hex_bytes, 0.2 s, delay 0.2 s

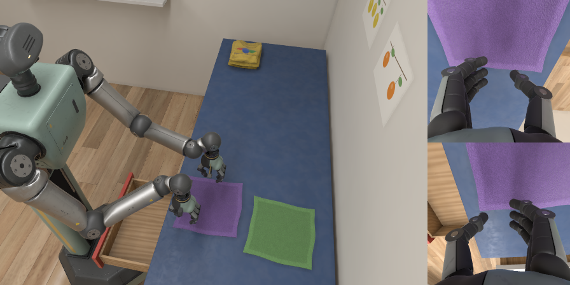R -109 1208 622, 1 100 -1, 98 -1 -17, 39, tips 0 -29 145, 23 27 147, 0 28 147, -23 28 147. L -2 1205 818, 1 100 -1, -98 1 17, 40, tips 0 30 145, 23 -28 147, 0 -28 147, -23 -28 147. Base. Camera 2071, 0 77 64, 100 0 0

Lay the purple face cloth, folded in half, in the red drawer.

81093881E8297FE803B04800800800800800800800800800800800800800800800800800800AEB800800800800800800800800800800800800800800800
